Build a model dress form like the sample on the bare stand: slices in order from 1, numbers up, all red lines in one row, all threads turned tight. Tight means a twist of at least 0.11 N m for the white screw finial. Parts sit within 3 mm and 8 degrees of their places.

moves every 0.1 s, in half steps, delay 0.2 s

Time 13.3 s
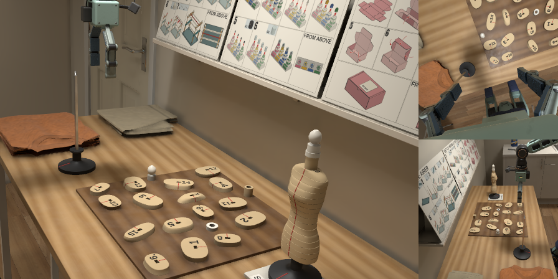C519 R438574584500600500545500410138e366476542

hold
B503497502
B509491506
B518483511
B526476515
B530472517
B530472518
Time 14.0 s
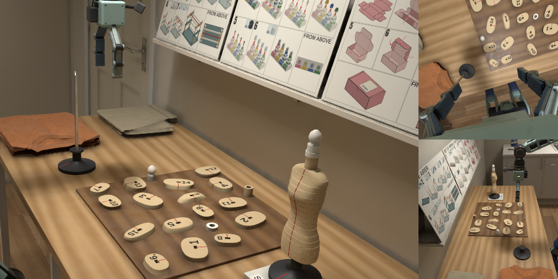C519 R446574584500600500547500412138e375476540

B527475517
B521480513
B513487508
hold
hold
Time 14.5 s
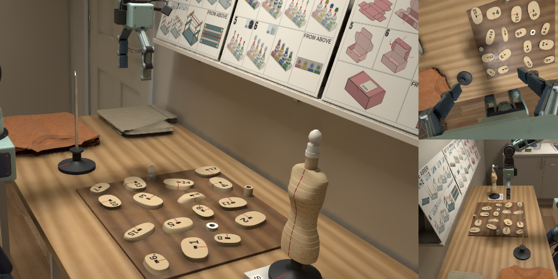C519 R460574584500600500552500415138e391476537

R501498494 B500500500
R510498484
R527498460500496503500
R537502438497492505500
R546518421494484508500
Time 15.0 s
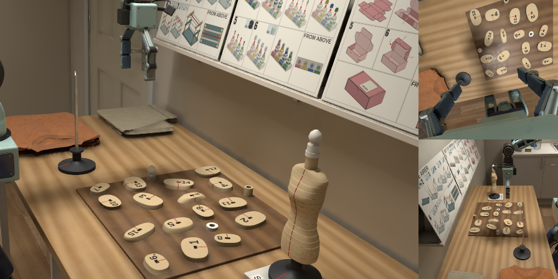C519 R463574580499600500553500415138e392476536

R554536412490476513495
R553550413485470517500
R548560417483464517476
R544564421480460514500
R545570422479458512460
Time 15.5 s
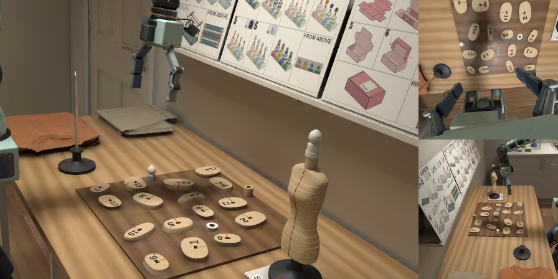C519 R476584557487598488572501431128e407481542

R543572426478456511470
R543574426476454509469
R541574427478452508500
R544574431478452505497
R544576431478454502500
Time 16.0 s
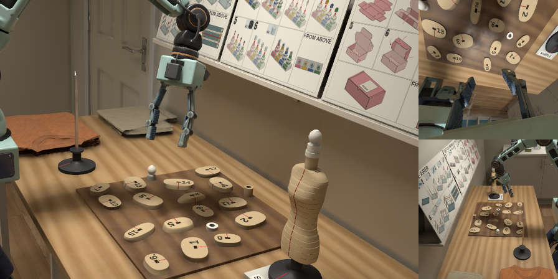C519 R487604536486592464594501466072e424491550

R542578432482454500500
R542580435483456498500
R540576439485460497500
R537572447486466496500
R531562456491472495500
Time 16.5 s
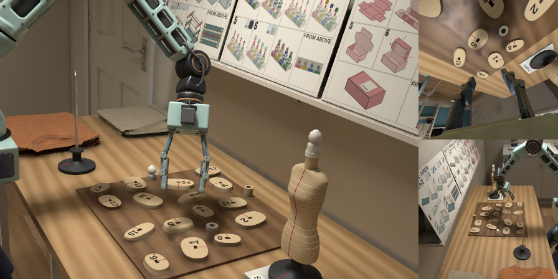C519 R498626517502584446600501506071e436502555

R524546470495482497500
R515530480497490497500
R510518490
R505506496
R502502499
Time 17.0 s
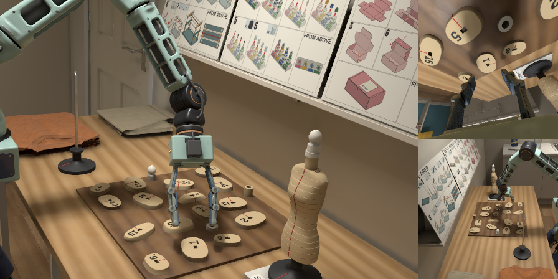C519 R504637509512581442598500520071e443510558

hold
R500500500500498500500
hold
hold
R500502497
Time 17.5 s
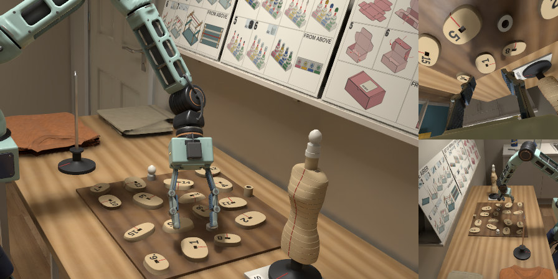C519 R504637508512581443598500521071e443510558

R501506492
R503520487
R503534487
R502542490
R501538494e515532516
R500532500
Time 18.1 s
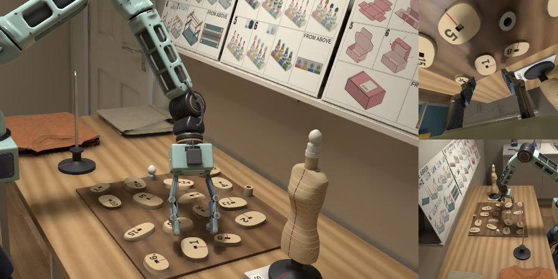C519 R504643506512581443598500521071e446515559

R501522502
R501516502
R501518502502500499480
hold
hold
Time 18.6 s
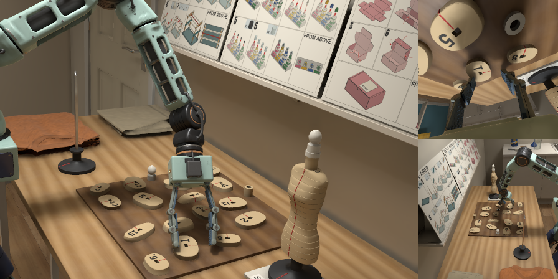C519 R504647505511580442598502521071e448519560

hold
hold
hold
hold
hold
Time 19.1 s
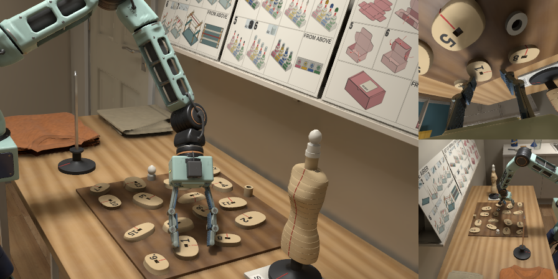C519 R503647505509580441598503520059e448519560

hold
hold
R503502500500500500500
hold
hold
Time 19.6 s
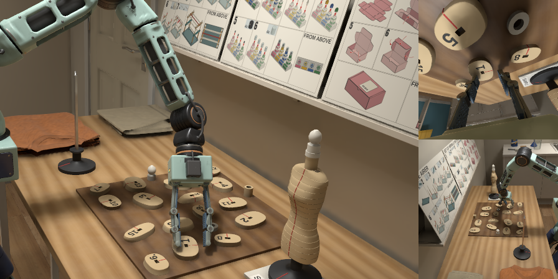C519 R503647505508580441598505520051e448519559

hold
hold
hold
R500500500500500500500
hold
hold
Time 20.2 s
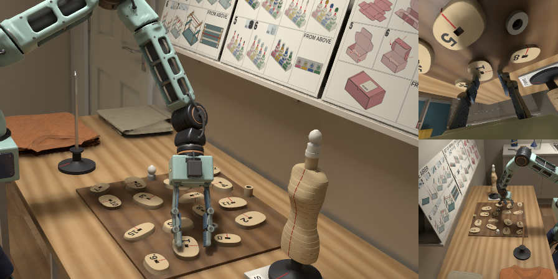C519 R503647505509580441598504520051e448519560

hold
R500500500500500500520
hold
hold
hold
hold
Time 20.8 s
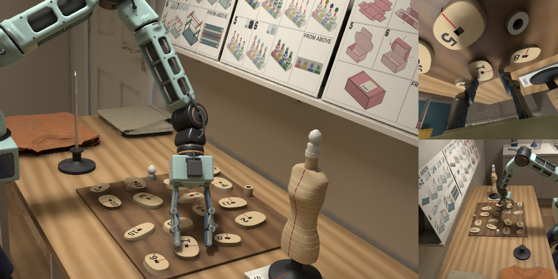C519 R503647505509580441598504520069e448519560

hold
R504504502503500495500
R508502504507502489500
R506476511507514489500
R504450515505532493500
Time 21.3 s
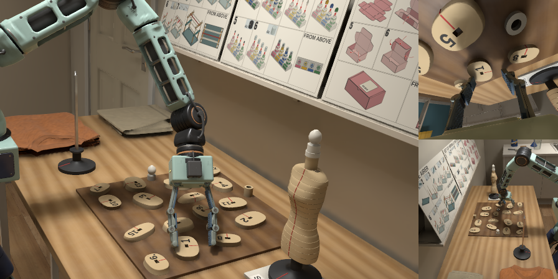C519 R504647505511581442598500520072e448518560

R503438513505548496500
R501442514507560499500
R499450511507566502500
R498456507507568502500
R495464504506566501500
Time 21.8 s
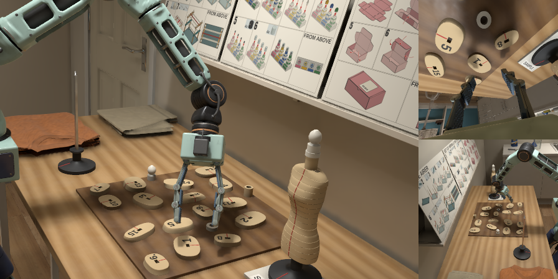C519 R505632509489584447596497474071e448514552

R496470501504568502500
R495474497504568502500
R494478492504568502500
R492480491504568502500
R494484489504568502500
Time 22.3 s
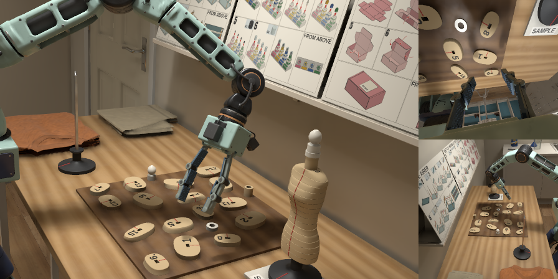C519 R504624509460586468561499421071e456521542

R493488488504568502500
R491490486504568502500
R492494484503566503500
R492496484503566503500
R493500482504568502500
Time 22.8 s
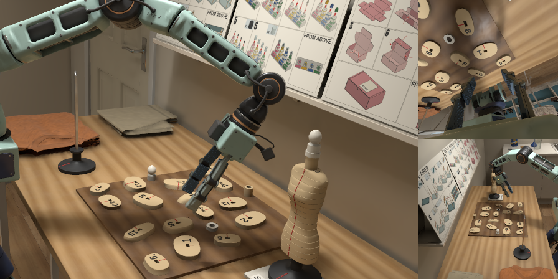C519 R502620506448585501501502400071e461526528

R493502482504568502500
R495508484504566502500
R496512485504566502500e494494464
R496516485505568503500
R497522487505566503500
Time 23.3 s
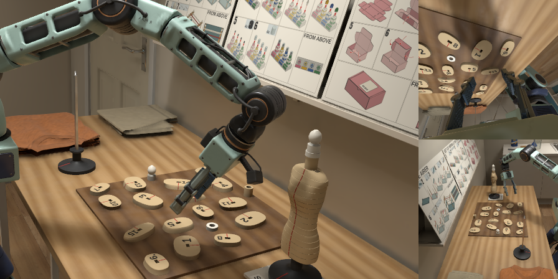C519 R500622501458583536441504420071e460526515

R500530490504564502500
R501538494504562502500
R504548499504556502500
R507552505503544503500
R508546509501528502500
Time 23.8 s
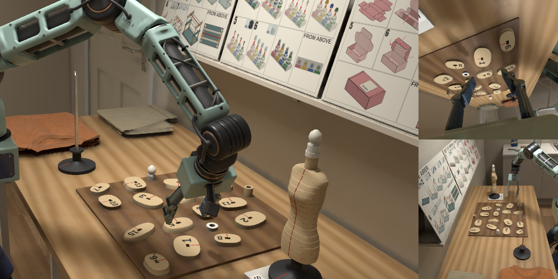C519 R500631499484580558405505468071e457524507

R506538511500514500500
R504524507
R503510503499500498500
hold
hold
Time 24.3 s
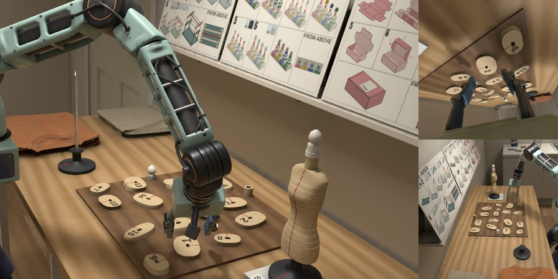C519 R501640501492580560402504481071e458527506

hold
R498502507498500501500
R496508511497502503500
R496524514498502504500
R496540511497502505500
R499540506498502504500
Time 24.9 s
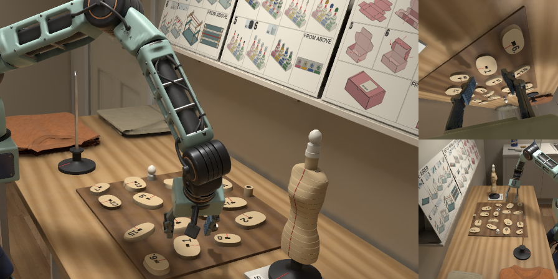C519 R501641503491581559402503482071e459527508

R500528503
R499518498
hold
R500502500
R500500500500500500480
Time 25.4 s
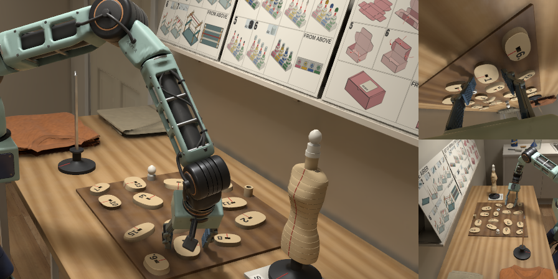C519 R500649504490581558401500483071e461532507

hold
hold
hold
hold
hold
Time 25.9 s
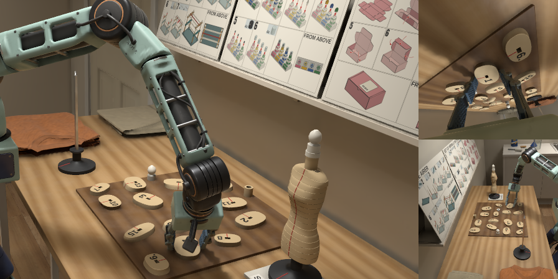C519 R501649504490581558401500483057e461532507

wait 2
R500496500
R498486501500496500500
R494460508500482500500
R485432517500468500500e493468532
R475416526498454501500
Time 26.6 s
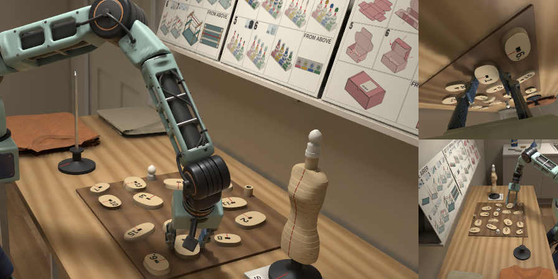C519 R500647504488581558402500480056e460529508

R467410535498442501500
R462412539500436503500
R459418544500434503500
R454422548501432502500
R451426550500434503500
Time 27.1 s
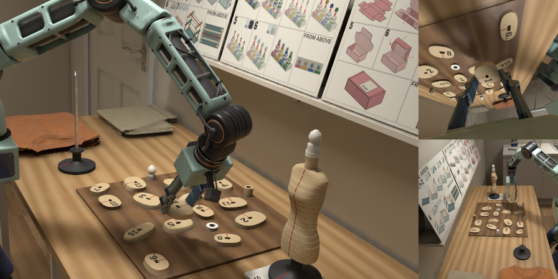C519 R492624513463581545423500436056e455516522

R449432552500434503500
R449436555500434503500
R447438556500432503500
R446440557500432503500
R446444557500434503500
